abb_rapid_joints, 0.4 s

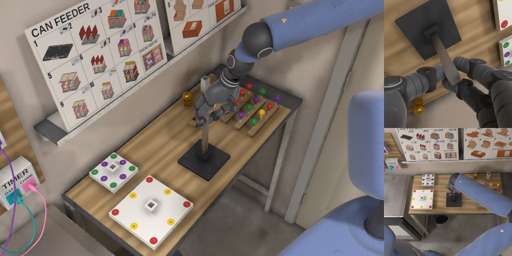R joints 128 28 -120 121 -49 11 93, 693 4 217, 21 27 -94, -3 96 27, 0, tips 0 -14 176, 15 16 178, -15 2 175. Torso joints 679. Base. Camera -127 400 1091, 65 -27 -71, -38 -93 1
MoveAbsJ [128.0,28.0,-119.6,120.7,-48.7,10.6,93.4], vmax, fine, tool0;
g_MoveTo 0.0;
Set_thumb [0.0,-13.7,175.6];
Set_index [15.2,15.7,178.4];
Set_middle [-15.2,1.8,174.7];
Set_torso [679.3];
Set_base [0.0,0.0,0.0];

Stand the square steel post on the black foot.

MoveAbsJ [127.9,28.1,-119.6,120.7,-48.7,10.6,93.4], vmax, fine, tool0;
g_MoveTo 152.3;
Set_thumb [0.0,-111.9,162.6];
Set_index [15.2,113.1,164.5];
Set_middle [-15.2,108.7,167.5];
Set_base [-0.1,0.1,0.0];
